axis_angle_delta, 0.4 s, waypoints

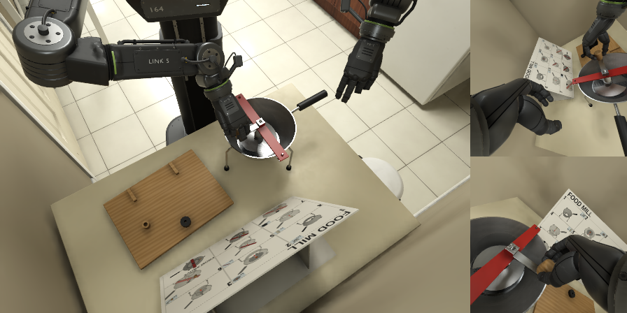R 419 106 186, -2 6 -100, 91 41 1, 17, tips 13 24 105, 20 53 106, 5 53 105, -8 35 50, -18 34 45. L 416 348 305, 0 0 -100, -85 53 0, 36, tips 12 -15 105, 20 -64 105, 5 -64 106, -8 -34 56, -18 -33 50. Base. Camera 849 50 857, -47 5 -88, 13 99 -1

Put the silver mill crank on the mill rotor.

right position: -0.1 0.0 -0.2; gripper: 0.3; thumb: -0.1 0.0 0.0; index: 0.0 -0.1 0.0; middle: 0.0 -0.1 0.0; ring: 0.0 -0.1 0.1; little: 0.0 0.0 0.0
left position: 0.0 0.0 0.0; gripper: 3.6; thumb: 0.0 0.0 0.0; ring: 0.0 0.0 0.0; little: 0.0 0.0 0.0
base: 0.0 0.0 0.0
